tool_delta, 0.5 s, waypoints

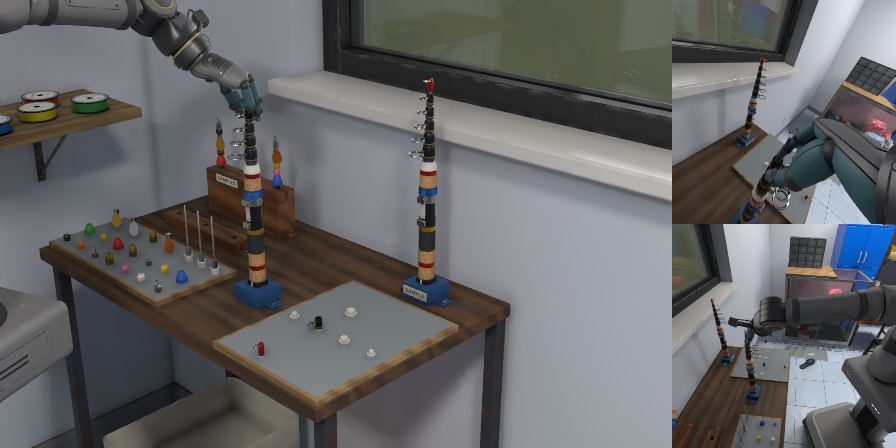R -147 415 1475, 24 91 33, 81 0 -59, 10, tips 13 24 105, 13 56 106, 5 37 59. Base. Camera 748, -1 38 92, 100 2 0

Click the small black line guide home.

R485497488t500500500i499499500m500500502 B500500500
